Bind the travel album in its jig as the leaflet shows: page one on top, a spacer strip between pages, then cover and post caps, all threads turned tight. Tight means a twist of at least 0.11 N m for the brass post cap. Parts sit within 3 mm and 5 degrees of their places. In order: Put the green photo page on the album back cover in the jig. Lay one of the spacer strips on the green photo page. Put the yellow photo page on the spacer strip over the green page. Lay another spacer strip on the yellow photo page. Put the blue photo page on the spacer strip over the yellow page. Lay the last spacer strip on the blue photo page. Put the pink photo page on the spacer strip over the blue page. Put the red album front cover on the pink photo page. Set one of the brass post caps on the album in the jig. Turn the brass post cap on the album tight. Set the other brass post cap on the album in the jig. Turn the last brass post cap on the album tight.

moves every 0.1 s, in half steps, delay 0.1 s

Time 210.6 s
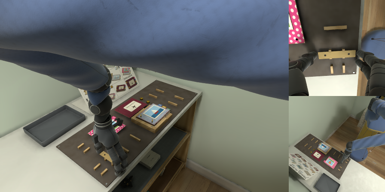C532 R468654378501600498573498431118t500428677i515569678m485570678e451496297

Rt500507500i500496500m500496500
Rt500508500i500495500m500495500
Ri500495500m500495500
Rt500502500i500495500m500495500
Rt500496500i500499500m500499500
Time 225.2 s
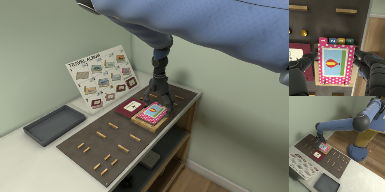C532 R520648457501600499580499440115t500429677i515567678m485567678e476504374

hold
hold
R501498496
hold
hold
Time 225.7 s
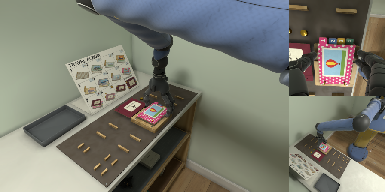C532 R520648457501600499580499440118t500429677i515569678m485569678e476504374

R501496498t500498500i500503500m500503500
Rt500485497i500515497m500515497
Rt500471492i500532491m500532491
Rt500463485i500537487m500540485
Rt500470485i500532485m500533484
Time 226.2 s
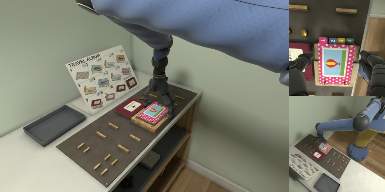C532 R520648457501600499580499440152t500407672i515593673m485593673e476504374

Rt500481488i500519489
Rm500508495
Rt500496497
Ri500502499
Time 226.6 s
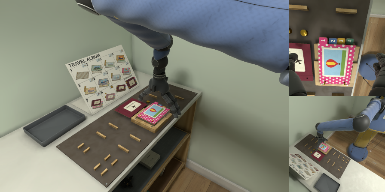C532 R520648457501600499580499440152t500382657i515617661m485618660e476504374

R501484498t500511509i500491506m500489507
R498462499502502501500t500514512i500487509m500487509
R484448503500522500500t500514511m500489508
R462450510500554500500t500513509i500490506m500491506
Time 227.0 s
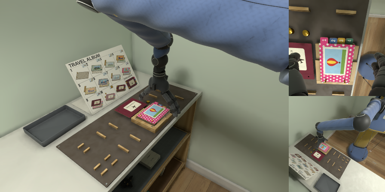C532 R519644457501600500579499438152t500392666i515608667m485609667e476499372

R446464515500576500500t500507504i500487508m500486508e524446515
R439482517500584500500t500505503i500494504m500492505
R436492520500584500500t500503503i500496503m500494504
R435496517499586502500t500502502i500496502m500496502
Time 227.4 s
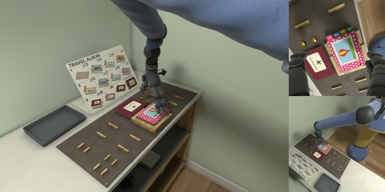C532 R507638461500600499532499405152t500401673i515598674m485597674e480487374

R435496517499586502500t500501500i500499501m500498501
R436496518500586500500t500505501i500495502m500495502
R442504515500580500500t500502501i500498501m500499501e532488535
R449524512500570500500t500503502i500498501m500498501e517520529
